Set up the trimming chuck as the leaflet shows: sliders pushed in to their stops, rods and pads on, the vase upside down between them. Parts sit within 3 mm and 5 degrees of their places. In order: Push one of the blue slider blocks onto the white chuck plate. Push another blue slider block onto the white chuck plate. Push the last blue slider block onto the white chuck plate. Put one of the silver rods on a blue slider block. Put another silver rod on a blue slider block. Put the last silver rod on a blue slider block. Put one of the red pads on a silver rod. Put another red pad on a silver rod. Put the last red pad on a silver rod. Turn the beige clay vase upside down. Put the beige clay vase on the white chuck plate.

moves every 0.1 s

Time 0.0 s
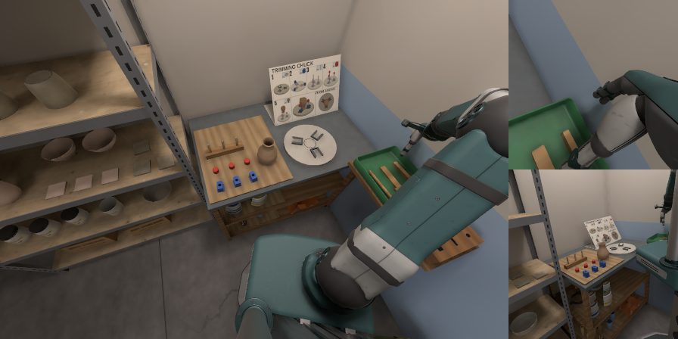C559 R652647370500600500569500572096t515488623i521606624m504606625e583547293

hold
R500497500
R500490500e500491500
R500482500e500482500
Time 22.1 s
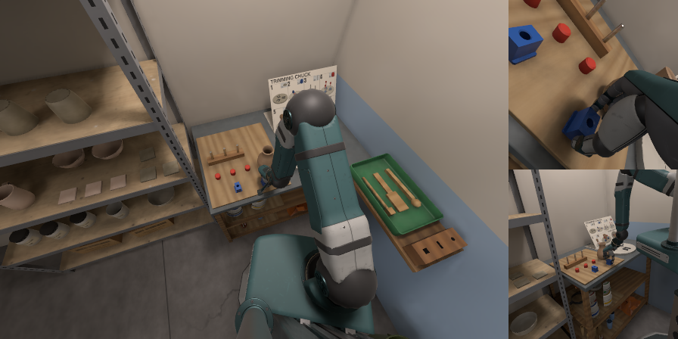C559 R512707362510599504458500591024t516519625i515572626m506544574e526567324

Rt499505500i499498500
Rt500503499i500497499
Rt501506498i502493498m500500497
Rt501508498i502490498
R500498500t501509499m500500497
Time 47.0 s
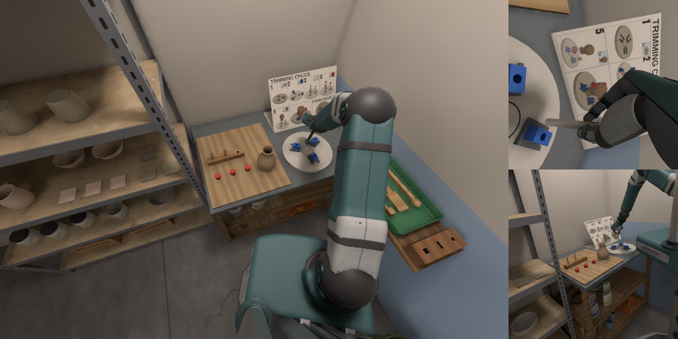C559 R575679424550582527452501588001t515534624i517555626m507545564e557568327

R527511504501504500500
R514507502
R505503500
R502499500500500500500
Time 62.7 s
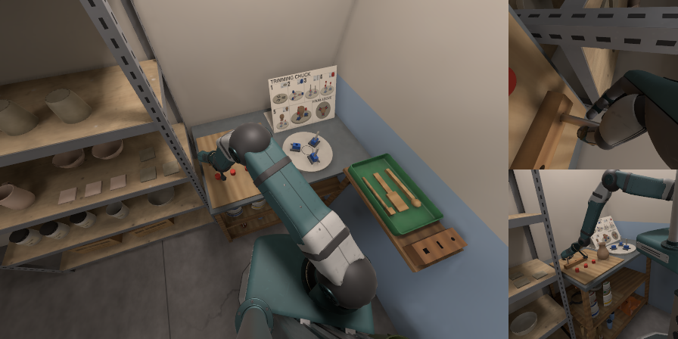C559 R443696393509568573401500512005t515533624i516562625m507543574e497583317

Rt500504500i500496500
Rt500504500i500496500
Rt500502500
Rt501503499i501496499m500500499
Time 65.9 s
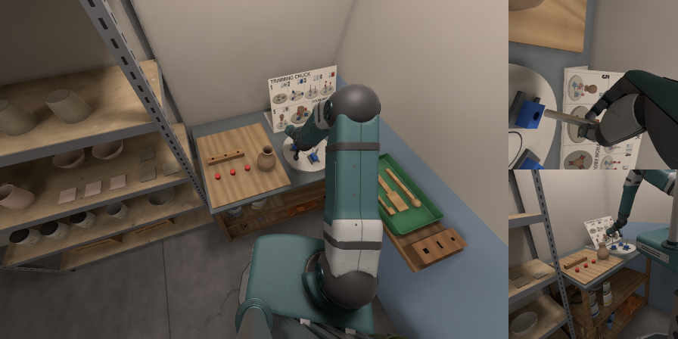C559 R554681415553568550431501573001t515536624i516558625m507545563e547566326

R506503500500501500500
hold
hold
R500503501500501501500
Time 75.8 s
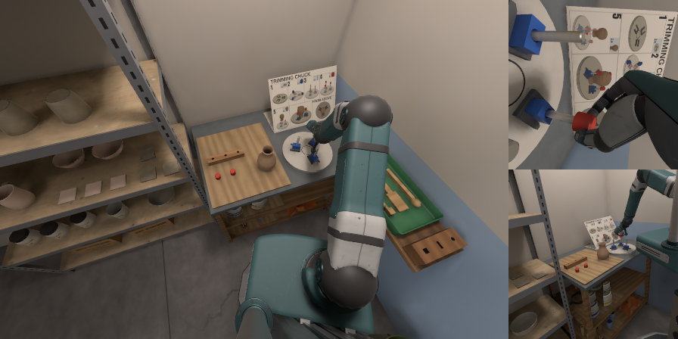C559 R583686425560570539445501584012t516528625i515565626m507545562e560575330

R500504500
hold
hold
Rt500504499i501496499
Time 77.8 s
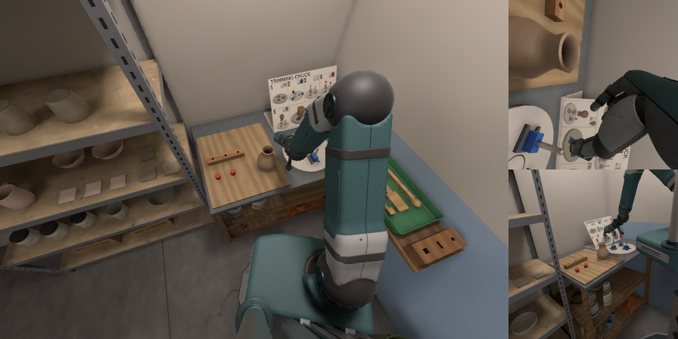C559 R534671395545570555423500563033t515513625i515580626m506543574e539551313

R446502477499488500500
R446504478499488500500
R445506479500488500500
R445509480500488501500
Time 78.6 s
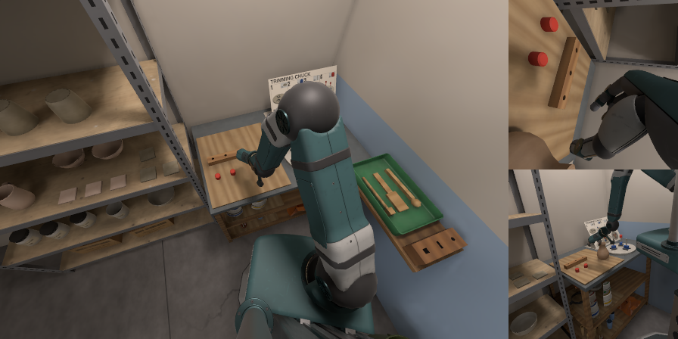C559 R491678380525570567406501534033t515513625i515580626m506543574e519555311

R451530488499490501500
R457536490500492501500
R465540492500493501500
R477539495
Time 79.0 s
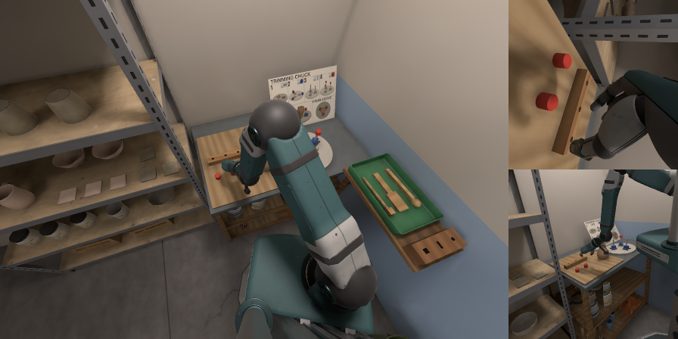C559 R473693376517571569403500523033t515513625i515580626m506543574e507568316

R488532497500498500500
R495519498
hold
hold
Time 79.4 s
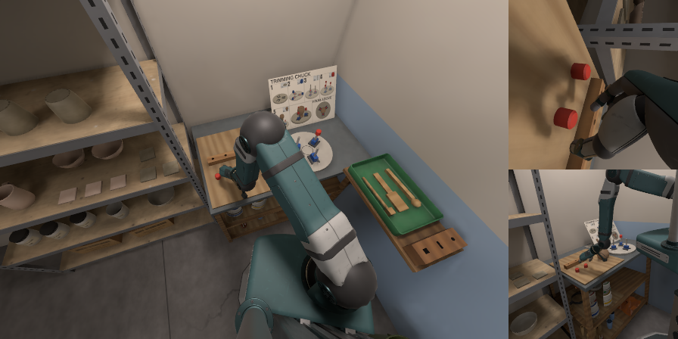C559 R470702375515571569402500521033t515513625i515580626m506543574e503576318

hold
R500507500t500504500i500496500
R500515500t500504499m500500499
R500519500m500501500
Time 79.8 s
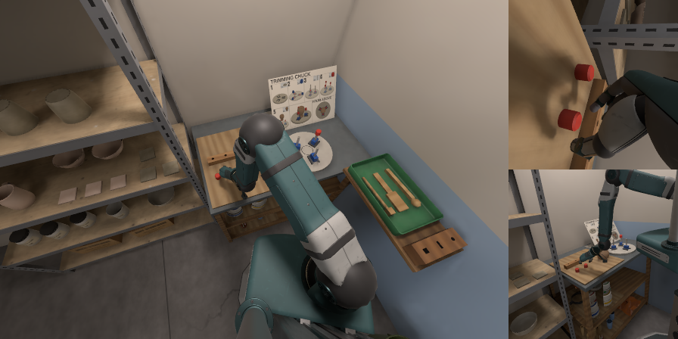C558 R470704375515571569402500521029t515516625i515578626m506543574e502578319

R500517500t500504499i501495499m500500499
R500510500t499500500i500499499m500500501
Rt500499501
Ri500502500
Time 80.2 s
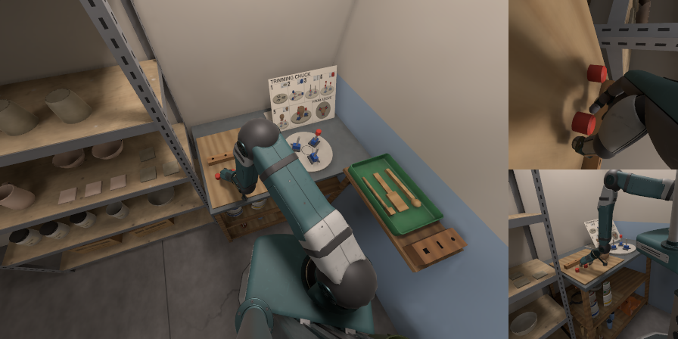C559 R470709375515571569402500521028t515517625i515576625m506543575e501583321

hold
Rt500506500i500496501
hold
Rt500506499i500496500
Rt500506500i500494500
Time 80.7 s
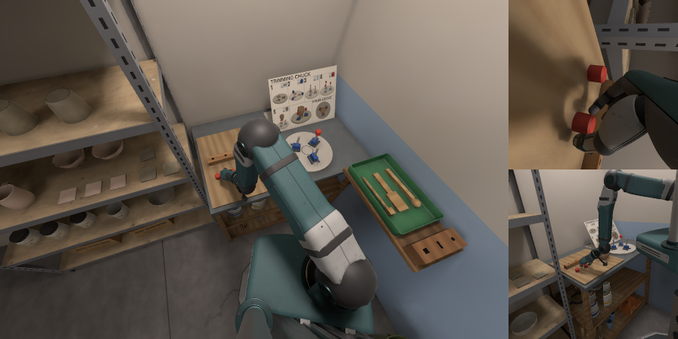C559 R470709375515571569402500521021t515522625i515573626m506543575e501582321

Ri500494500
Rt500504500i500495500
Rt500505500i500494500
Rt500501500i500498500
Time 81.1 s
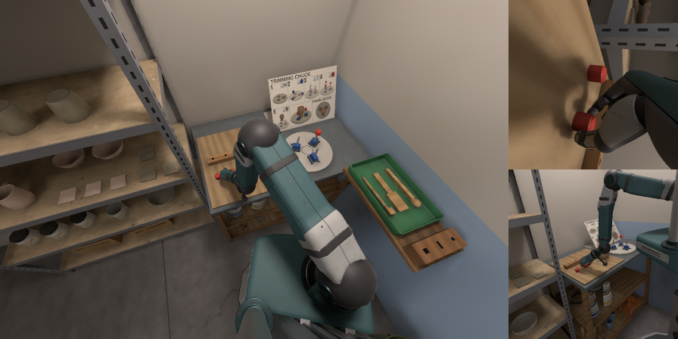C559 R470709375515571569402500521014t515527625i515567626m506543575e501582321

Rt500504499i500495499m500500499
Rt501508497i501491497m500500497
R501499499
R505491498t501510498i501491498m500500497
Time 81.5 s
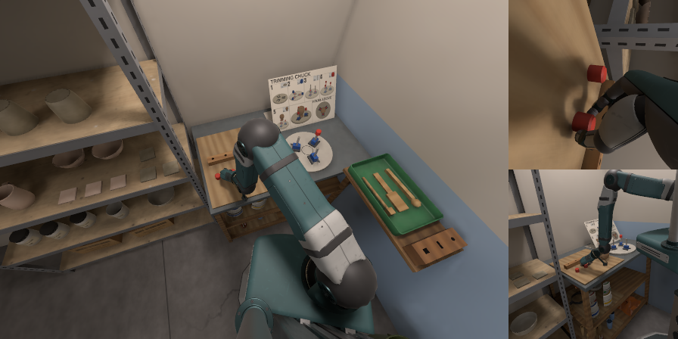C559 R470709375515571569402500521012t515527624i515565625m506543572e501582321

R511482496500501500500i501492498m500500497
R524478493500503500500m500500497
R537479489500506500500t500509498m500500497
R546480489500507500500
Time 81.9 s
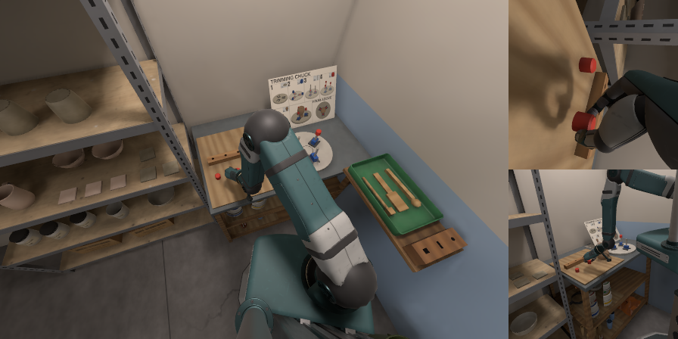C559 R479701372518571568403500525012t515528624i515565625m506544569e506574319

R550482492500509500500m500500497
R552483495500510500500
R553484497500511500500t501509498m500500497
R554485500500511499500
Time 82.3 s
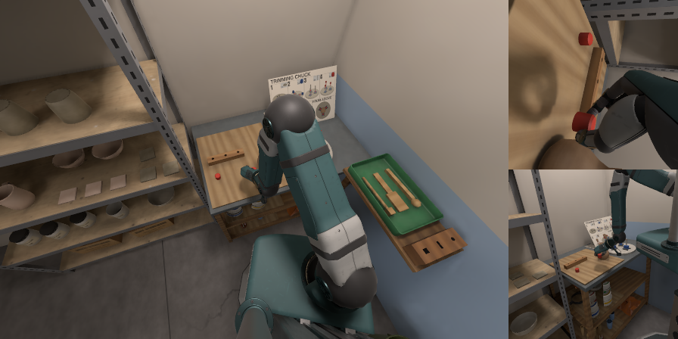C559 R500694369527571565407500538012t515528624i515565625m506544566e517566319

R554485503500512499500m500501498
R554485506500512500500
R554486508500513500500
R554487510500513499500
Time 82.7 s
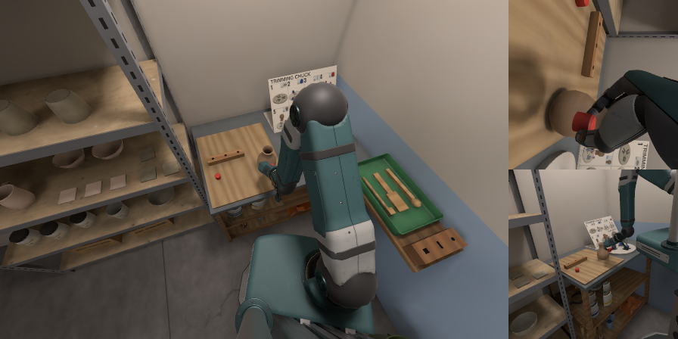C559 R521688371537571560415500553012t515528624i515565625m506545564e529559319

R554487513500513499500
R554487515500513499500
R553487517500513500500
R552488521500512500500
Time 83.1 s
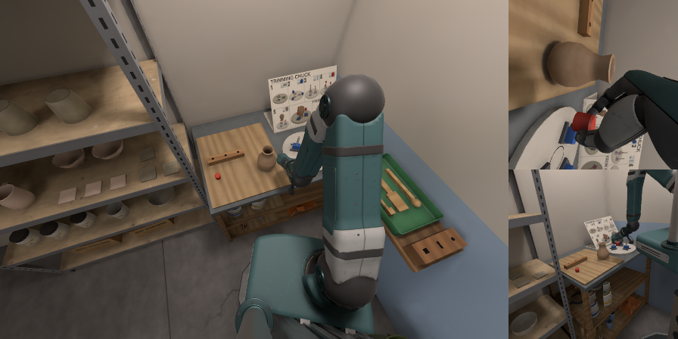C559 R543682376548571552426500568012t515528624i515565625m506545564e542555317

R551489523500512500500
R550490525500511499500
R548491527500510499500
R546493529500509500500
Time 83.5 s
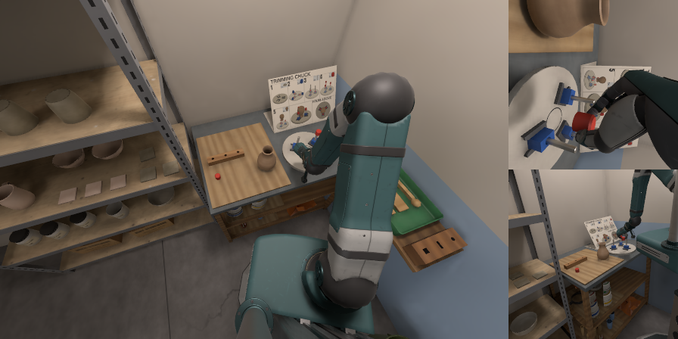C558 R563678386556571543438501578012t515528624i515565625m506545564e551554316

R542496529500508500500
R532502524501506500500
R521506517
R511505509500502499500
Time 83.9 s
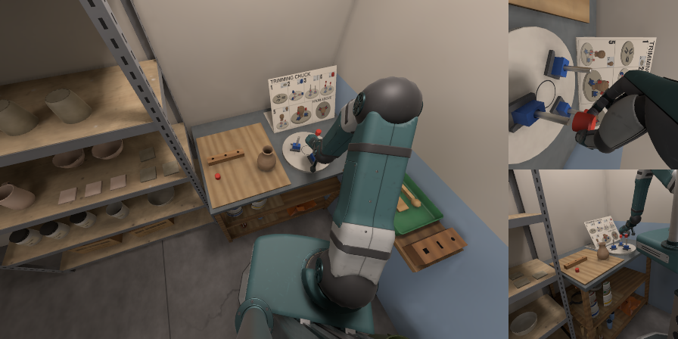C559 R576679396559571539445500584012t515528624i515565625m506545564e557558319

hold
R501500500500500500500
hold
hold
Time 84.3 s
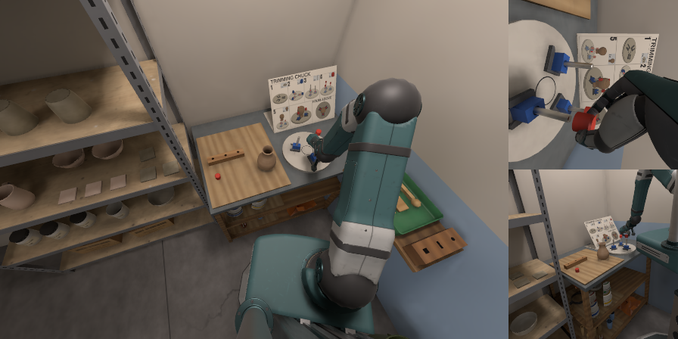C559 R577679397559571538445501584012t515528624i515565625m506545564e558558319

R500503501501500500500
R500507501501501501500
R500510501
R500512500
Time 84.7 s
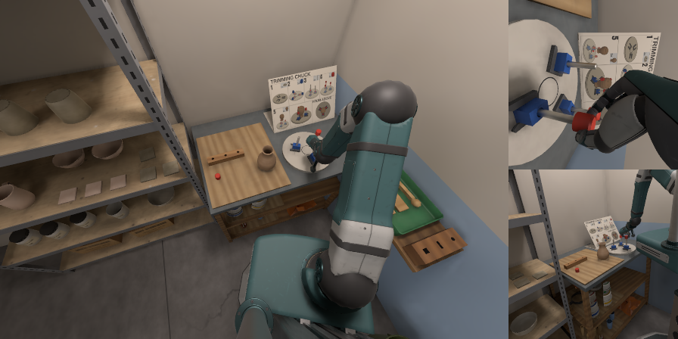C559 R577682397559571538446500584012t515528624i515565625m506545564e558560321

R500513500
R500514500
R499510500
hold
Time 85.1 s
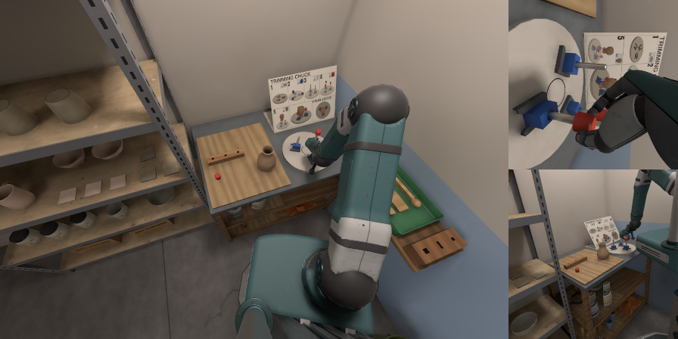C559 R577687397559571538446499584012t514528624i515565625m506545564e559564324

Rt503509498m500501499
hold
Rt502507499i500494499m500500499
R500500500t500502500i500498500m500499500
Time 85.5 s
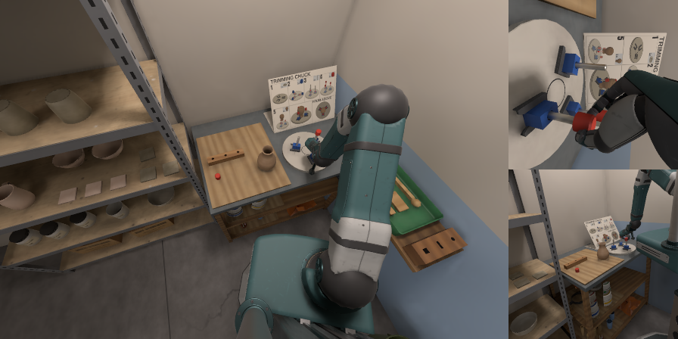C558 R577687397559571538446499584013t515527625i515566625m506545563e559564324

R500499500t499499500i500501500m500499501
Rt500497500i501503500
R500497500t500495500i501505500
R495491496500499500500t500486500i500514500m500499505
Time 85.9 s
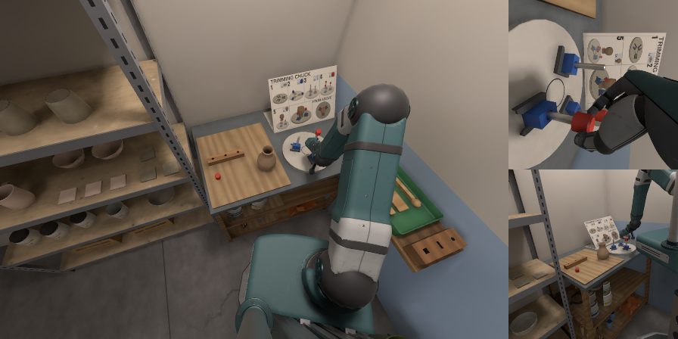C559 R577686397559571538446499584019t514523625i516570626m506544564e558564323

R488486490500498500500t501489500i500512500m500500506
R476488481500496500500m500500506
R465494473500493500500i500502500m500500506
R457499469500491499500
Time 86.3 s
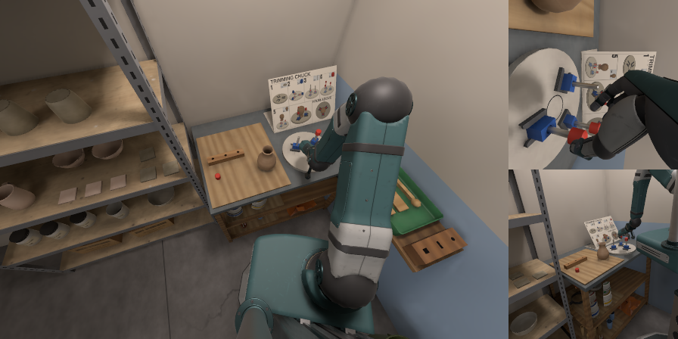C559 R566682388556571543440500580034t515514625i516581626m506544572e554558320

R453502470500490500500m500500503
R451504472500489500500
R450505474500488500500
R449506476500488500500
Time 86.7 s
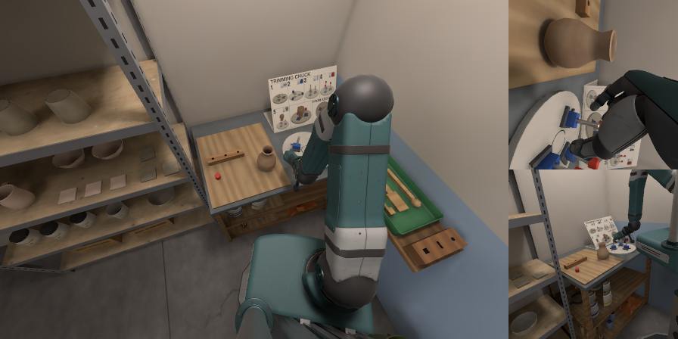C559 R546683377549570551428500569034t515513625i515581626m506544574e545556318

R447507477500487500500
R446508480500486500500
R446508482500486500500
R445508484500486500500
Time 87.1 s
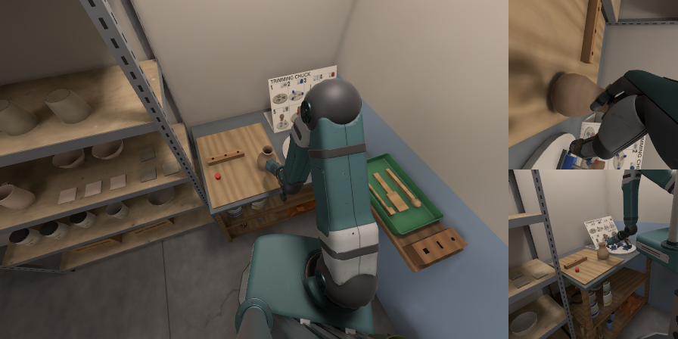C559 R524686369539570560416500554034t515513625i515581626m506544574e533558319

R444508486500486500500
R444509488500486500500
R444509490500486500500
R443509492500487500500
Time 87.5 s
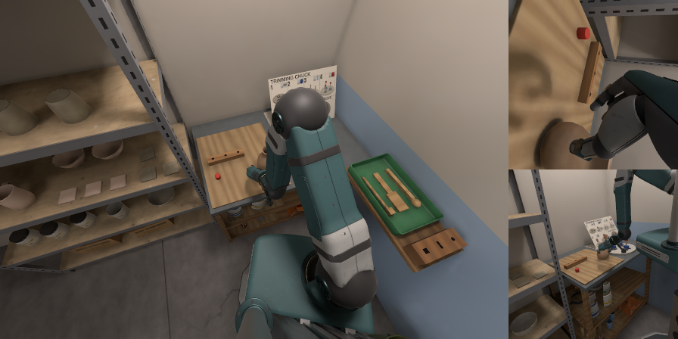C559 R501690365527570566407500537034t515513625i515581626m506544574e519561317

R442510494500487501500
R442510497500488501500
R443510499500488500500
R443510501500489500500
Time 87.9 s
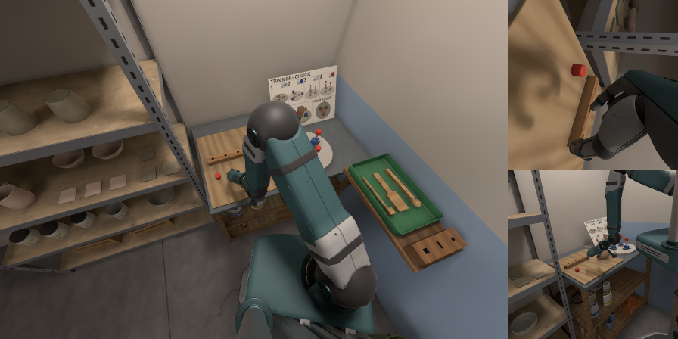C559 R478694365515570570402501521034t515513625i515581626m506544574e507566315

R444511502500490500500
R446511505500492501500
R449512507500493501500
R459512506500495501500
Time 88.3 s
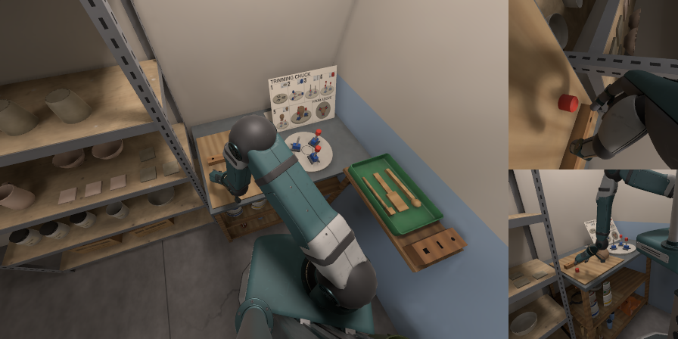C559 R457699368507569572400500510034t515513625i515581626m506544574e498573313

R471511505500496500500
R484507502
hold
hold
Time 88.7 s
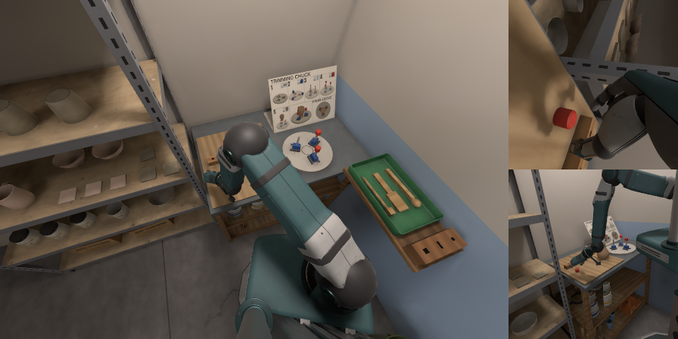C559 R451701369506570572400501507034t515513625i515581626m506544574e495577313

hold
R500508500t500504500i500496500
R500516500t500504499
R501519500t500503500
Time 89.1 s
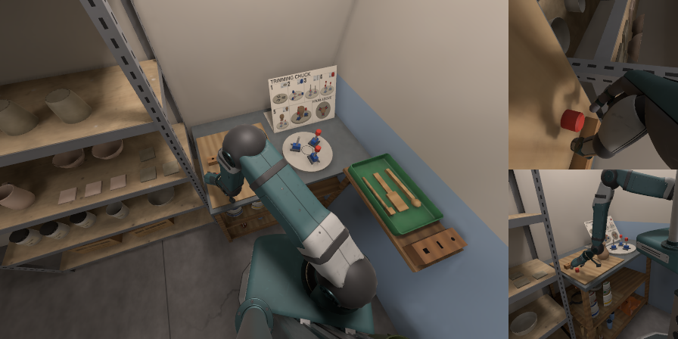C559 R451706369506570572400501507029t516517624i515577626m506544574e494580314

R500516500t500504499i500496499
R500510500t500499500i500499500
Rt499500500
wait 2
Rt500505500i500494500
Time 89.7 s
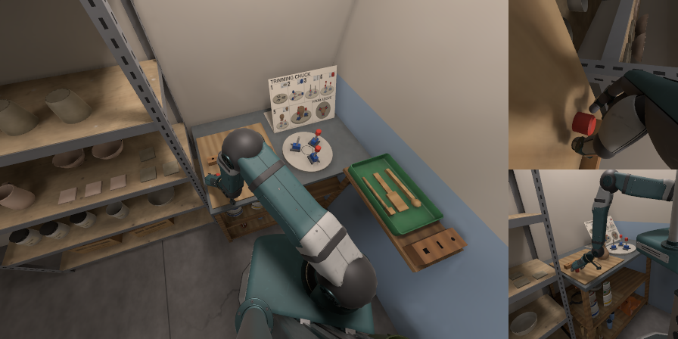C559 R451709369506570572400500507028t515517624i515576626m506544574e493584315

hold
Rt500505500i499494500
Rt500504500i500494500
Rt500504500i500494500
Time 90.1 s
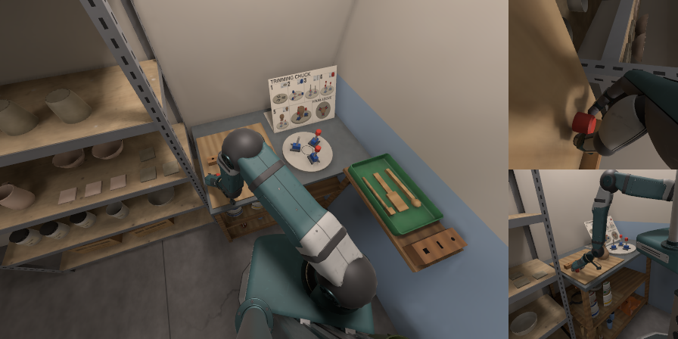C559 R451709369506570572400500507019t515523624i515569626m506544574e493584315

Rt500504500i500493500
Rt500504500i500493500
Rt500501500i500497499
Rt500505499i501494498m500500499
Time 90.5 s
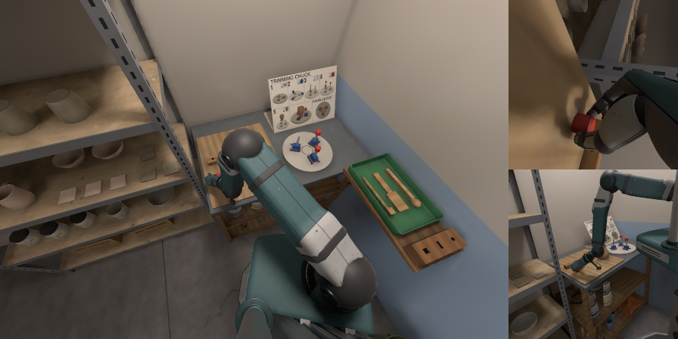C559 R451709369506570572400500507014t515525625i515564626m506544574e493584315

Rt501509498i502492497m500500497
R501493500i501492498
R503481501t501509498i501491498m500500497
R510469504500502500500m500500497
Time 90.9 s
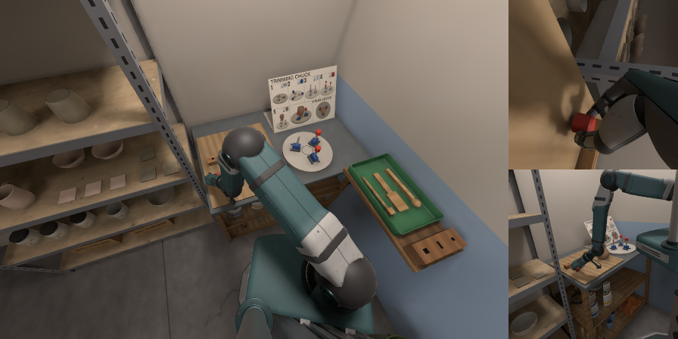C559 R452706369506569572400500507013t515526624i515563626m506544571e494581314

R521461509500504500500m500500497
R531459514500507500500
R538461517500508500500t500508498m500500497
R543465520500509500500
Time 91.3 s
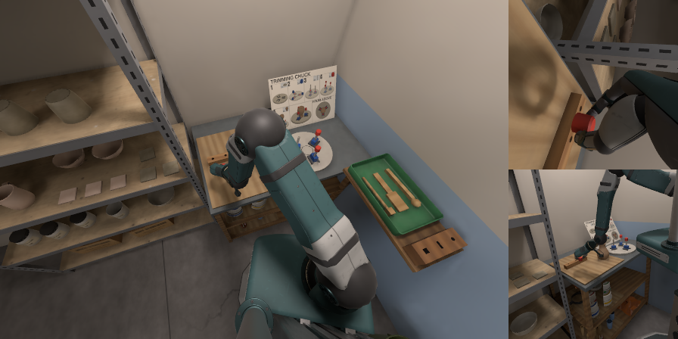C559 R463690374511569571401500515013t515526624i515563626m507544568e503567312

R546469522500510500500
R548472523500511500500m500500497
R550475523500511500500
R551478524500511500500
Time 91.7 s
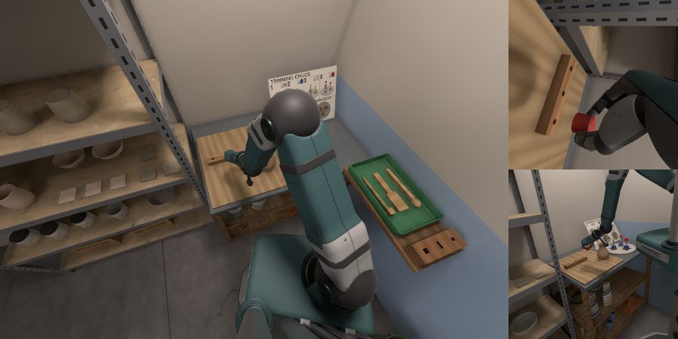C559 R482678382521570569405500530013t515525624i515563626m507544564e515557311

R552482524500511499500m500501498
R553484525500511499500
R554487524500512500500
R555490525500512500500
